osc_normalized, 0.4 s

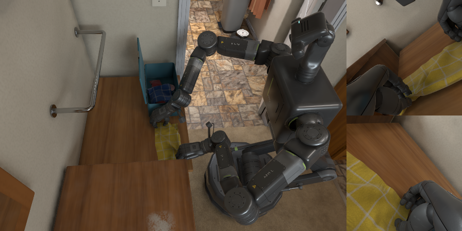R 587 -62 16, 2 -8 -100, 97 22 0, 28, tips 15 25 124, 21 68 125, 4 68 125, -12 69 122, -28 71 110. L 482 129 30, 37 5 -93, -92 -14 -37, 0, tips 15 -37 125, 22 -51 126, 3 -49 126, -13 -47 122, -28 -49 109. Base. Camera 544 628 1021, -2 -60 -80, -100 -1 3

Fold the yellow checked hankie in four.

[0.001, 0.000, -0.009, 0.000, 0.000, 0.000, 0.50, -0.002, 0.021, -0.001, 0.000, -0.022, -0.001, 0.000, -0.021, 0.003, 0.000, -0.031, 0.000, -0.001, -0.025, 0.000, 0.000, 0.000, 0.000, 0.000, 0.000, 0.000, 1.00, 0.000, 0.000, 0.000, 0.000, 0.000, 0.000, 0.000, 0.000, 0.000, 0.000, 0.000, 0.000, 0.000, 0.000, 0.000, 0.000, 0.000, 0.000]
